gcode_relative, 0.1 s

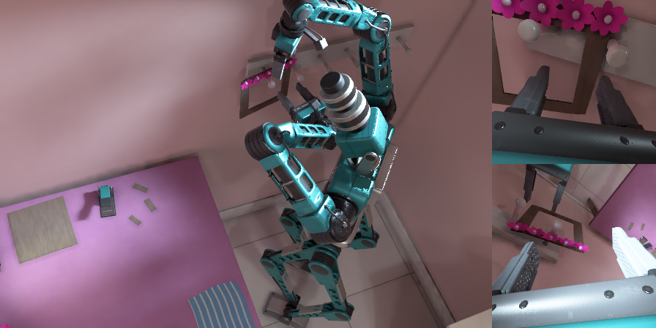R 350 -77 604, 0 0 -100, 0 100 0, 94. L 323 -160 386, 84 -54 -9, -54 -84 3, 62. Camera 143 920 1747, 12 -49 -86, -91 -41 10

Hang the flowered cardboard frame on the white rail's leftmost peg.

T2 G91 G1 X0.7 Y10.9 Z2.0
